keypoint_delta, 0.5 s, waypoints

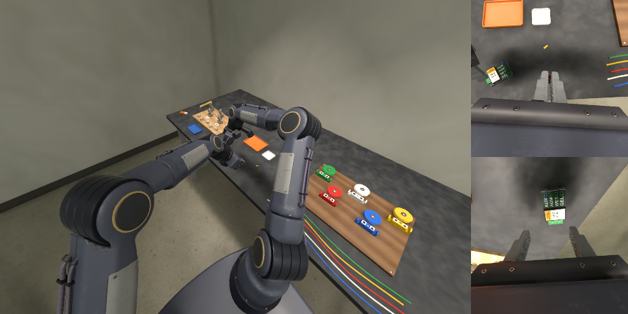R -37 564 638, -23 97 10, -38 0 -92, 64. L 24 515 480, 50 76 40, 55 7 -83, 4. Camera 1500, 0 71 70, 100 0 0

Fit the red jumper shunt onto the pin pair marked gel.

R485538493499501499500501498 L403463508552400550556396542
